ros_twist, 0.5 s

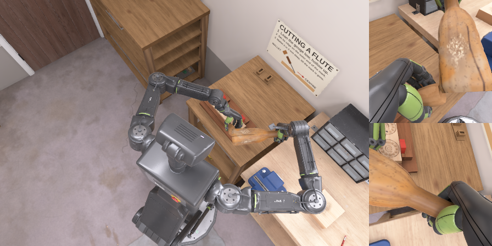R 468 -272 1023, -33 -13 -94, 81 47 -35, 0, tips 14 49 120, 21 47 124, 5 36 118, -13 47 122, -28 48 108. L 404 -64 982, -49 -33 -80, -74 65 19, 30, tips -5 -23 121, 21 -65 124, 4 -69 125, -13 -71 122, -28 -69 109. Base. Camera -173 -203 2278, 33 26 -91, 59 -81 -2

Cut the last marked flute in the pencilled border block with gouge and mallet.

right_twist: {linear: {x: -0.141, y: -0.120, z: 0.109}, angular: {x: 0.11, y: 0.26, z: 0.56}}
right_gripper: {position: 0.000}
right_thumb: {thumb_x: 0.000, thumb_y: 0.000, thumb_z: 0.000}
right_index: {index_x: 0.000, index_y: 0.001, index_z: 0.002}
right_middle: {middle_x: 0.000, middle_y: 0.000, middle_z: 0.000}
right_ring: {ring_x: 0.000, ring_y: 0.000, ring_z: 0.000}
right_little: {little_x: 0.000, little_y: 0.000, little_z: 0.000}
left_twist: {linear: {x: -0.006, y: -0.004, z: 0.002}, angular: {x: 0.00, y: 0.00, z: 0.00}}
left_gripper: {position: 0.017}
left_thumb: {thumb_x: 0.017, thumb_y: -0.006, thumb_z: -0.002}
left_index: {index_x: 0.000, index_y: -0.003, index_z: 0.003}
left_middle: {middle_x: 0.000, middle_y: 0.000, middle_z: 0.000}
left_ring: {ring_x: -0.002, ring_y: -0.003, ring_z: -0.002}
left_little: {little_x: -0.001, little_y: -0.004, little_z: 0.000}
cmd_vel: {linear: {x: 0.000, y: 0.000}, angular: {z: -0.002}}
